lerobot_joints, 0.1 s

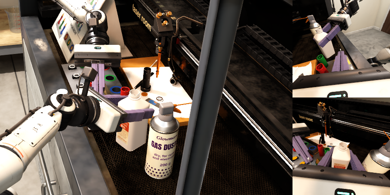R joints 81 33 -99 108 12 -31 -105, 569 63 106, 64 67 -37, 72 -69 0, 60. L joints 78 66 -97 104 -32 40 97, 461 122 74, 14 -88 -45, -99 -15 0, 1. Torso joints 283. Base. Camera 559 -793 726, 2 82 -57, 100 3 8
{"right_j1.pos": 81.2, "right_j2.pos": 32.7, "right_j3.pos": -99.3, "right_j4.pos": 108.1, "right_j5.pos": 12.1, "right_j6.pos": -31.4, "right_j7.pos": -104.7, "right_grip.pos": 47, "left_j1.pos": 77.9, "left_j2.pos": 66.2, "left_j3.pos": -96.5, "left_j4.pos": 103.8, "left_j5.pos": -32.0, "left_j6.pos": 40.5, "left_j7.pos": 96.9, "left_grip.pos": 1, "t1.pos": 282.9, "forward.pos": 0.0, "left.pos": 0.0, "turn_left.pos": 0.0}

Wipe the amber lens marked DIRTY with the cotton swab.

{"right_j1.pos": 81.1, "right_j2.pos": 32.8, "right_j3.pos": -99.3, "right_j4.pos": 108.0, "right_j5.pos": 12.0, "right_j6.pos": -31.3, "right_j7.pos": -104.7, "right_grip.pos": 38, "left_j1.pos": 77.8, "left_j2.pos": 67.7, "left_j3.pos": -97.0, "left_j4.pos": 106.8, "left_j5.pos": -33.0, "left_j6.pos": 38.8, "left_j7.pos": 97.6, "left_grip.pos": 0, "t1.pos": 282.8, "forward.pos": 0.0, "left.pos": 0.0, "turn_left.pos": 0.0}
